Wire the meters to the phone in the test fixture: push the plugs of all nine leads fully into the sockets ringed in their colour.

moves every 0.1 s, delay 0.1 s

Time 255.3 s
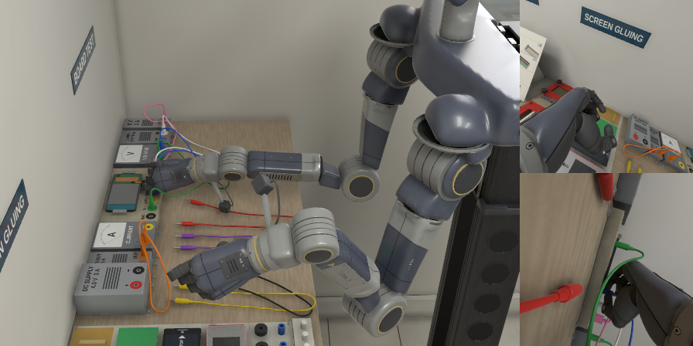C534 R433742608445543572420496440000t513538605i518557609m507545562r490544556l478542551e558729590 L468691468449559562577500564014t517473606i517432608m506456574r490460566l479461560e550725480

R500503500
R500501500
hold
hold
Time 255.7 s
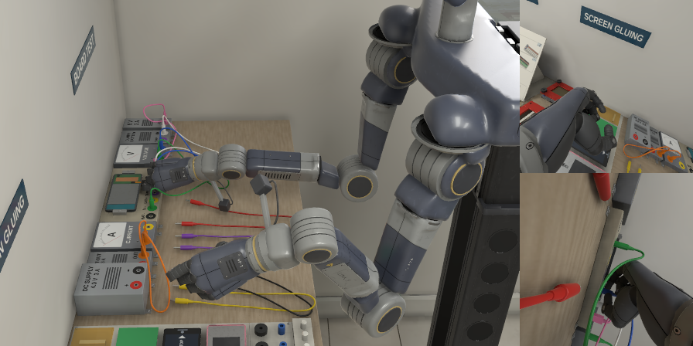C534 R433742608446544572419497441000t513538605i519557609m507545562r490544556l478542551e558729590 L468691469449559562577500564014t517473606i517432608m506456574r490460566l479461560e550725480

hold
Rt504512493i503487492
R501501500t499500500i500499500
Rt500498500i500501500
Rt500497500i500503500
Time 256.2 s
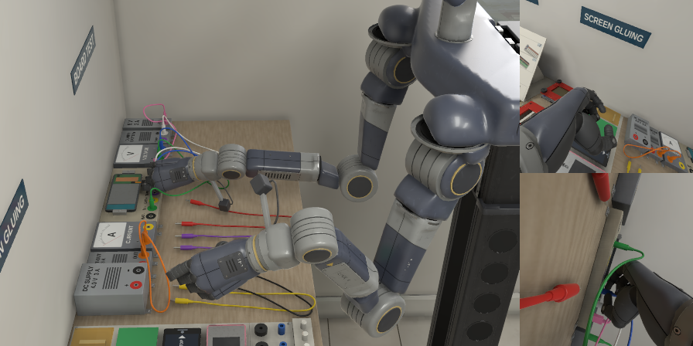C534 R433742608446544572420498441000t513536605i518557609m507545562r490544556l478542551e558729590 L468691468449559562577500564014t517473606i517432608m506456574r490460566l479461560e550725480

Rt501496501i500504500
Rt501493502i499508500m500499503r500499502l500499501
Rt502494501i499506499m500499506r500498505l501497503
Rt503497500m500500506r500499504l501499503
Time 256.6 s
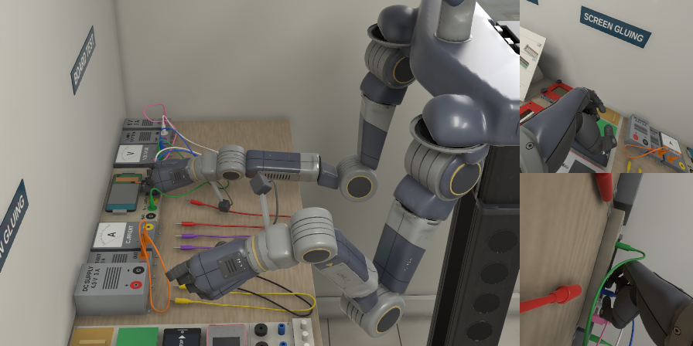C534 R433743608446544572420498441009t514530607i518564609m507544564r490543557l478541552e558729590 L468691469449559562577500564014t517473606i517432608m506456574r490460566l479461560e550725480

Ri500500499m500500506r500497504l501499505
Rt502501500m500500505r500498504
R503497498m500499504l500499504
R507493492r500500502l500500502
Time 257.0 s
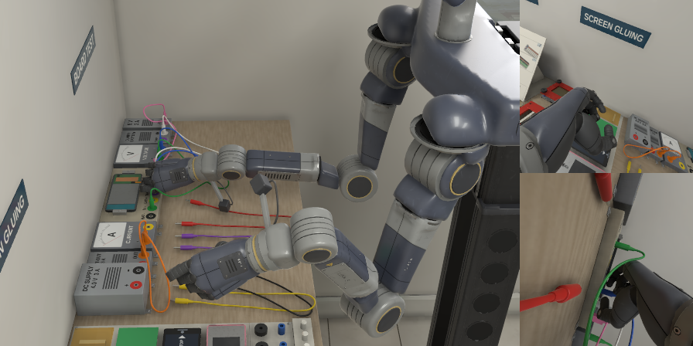C534 R433743608446544572419498441011t517529606i517565608m507544572r490540563l479540557e558729590 L468691469449559562577500564014t517473606i517432608m506456574r490460566l479461560e550725480

R509486489m500500502r500500502
R509480490l501500501
R507480493r500500502
R504486496
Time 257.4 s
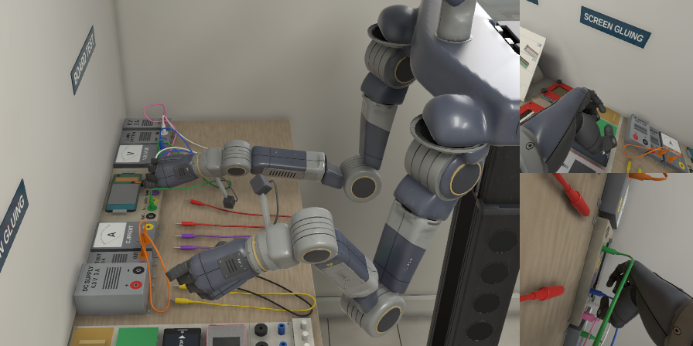C534 R436736604446544572420498441010t517529607i517565608m507544574r490540565l479539559e560729590 L468691469449559562577500564014t517473606i517432608m506456574r490460566l479461560e550725480

R502492498
hold
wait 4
R501500502
hold
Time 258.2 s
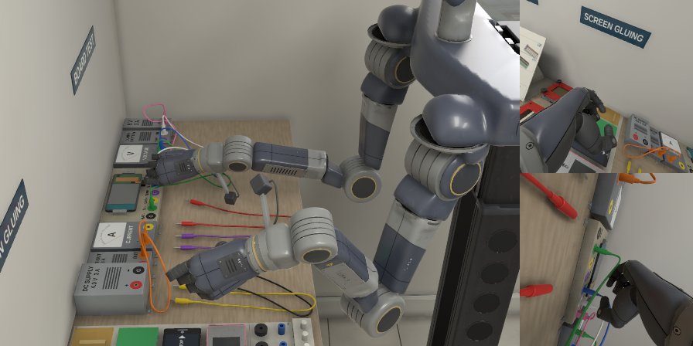C534 R437733603446544572419498441010t517529607i517565608m507544574r490540566l479539560e559729590 L468691469449559562577500564014t517473606i517432608m506456574r490460566l479461560e550725480

hold
hold
R506491497497505498500t500502499i500498499e496498492
R511483493493510496500t501507497i501493497m500500498r500501498l500500498
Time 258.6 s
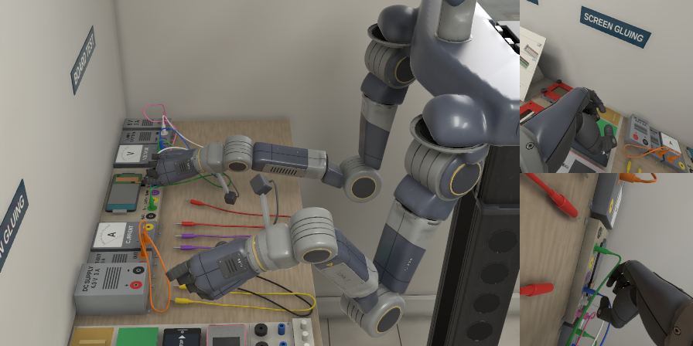C534 R437733603446544572419498441010t517529607i517565608m507544574r490540566l479539560e559729590 L468691469449559562577500564014t517473606i517432608m506456574r490460566l479461560e550725480

R514478489489515494500t500502499i500498499m499500500r500501500l500499500
R516478489486520493500t501507498i501494498m500500498r500501498l500500499
R515482488484522493500t500499501i500500501m500500501r500500501l500500501
R512489488484522494500t501504499i501495499m500500498r499500498l500501499
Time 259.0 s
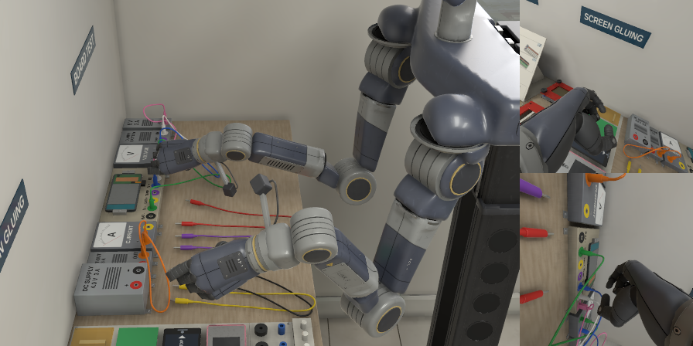C534 R443726599466559573409497460003t518534605i518560606m506544573r491541565l479539559e553726583 L468691469449559562577500564014t517473606i517432608m506456574r490460566l479461560e550725480

R510494488483521495500t499496502i499503502m500500501r500500501l500500501
R509496488483521496500r500500501
R509497489483521497500m500500502
R509498490483521499500t500498500
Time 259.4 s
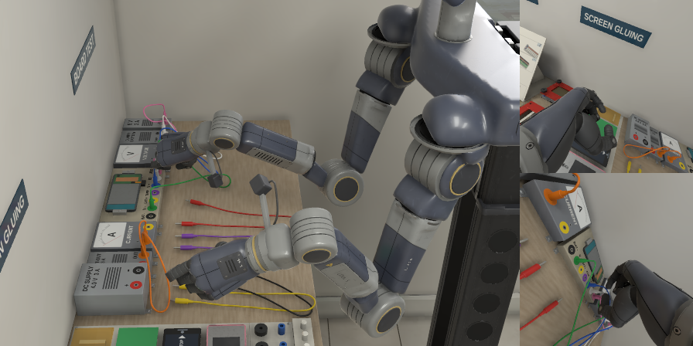C534 R448723593493578562400498492004t517533606i518561607m506543573r490540566l479539559e544721574 L468691468449559562577500564014t517473606i517432608m506456574r490460566l479461560e550725480

R509498490483521501500
R509498491483521502500
R510499491484521504500
R511499491484522505500
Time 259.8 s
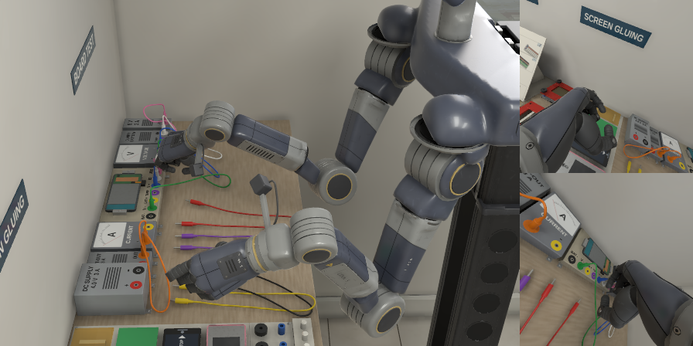C534 R453723588509591540403499524006t517532606i518562608m506543574r490540566l479539560e540716568 L468691468449559562577500564014t517473606i517432608m506456574r490460566l479461560e550725480

R511498490484521506500e503495488
R511498490485521508500
R512499490485521509500
R513500490486521510500
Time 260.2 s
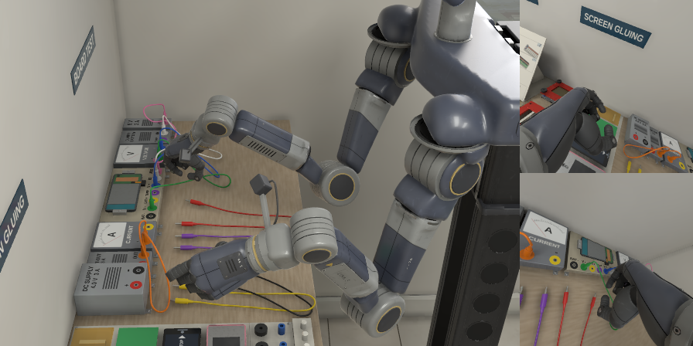C534 R457723582508599514416499554006t517531606i518562608m506543574r490540566l479539560e541714564 L468691468449559562577500564014t517473606i517432608m506456574r490460566l479461560e551725480

R513500490487521511500
R513500490489521512500
R513501489490521513500
R514503488491521514500
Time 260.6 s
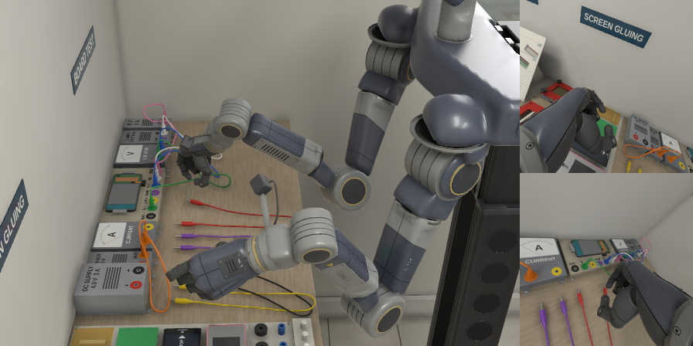C534 R462723576492600494437500578006t517531606i518562608m506543574r490540566l479539560e548717562 L468691468449559562577500564014t517473606i517432608m506456574r490460566l479461560e551725480

R514506487491521515500
R515509487492522515500
R515516486492522515500
R515521485493521516500
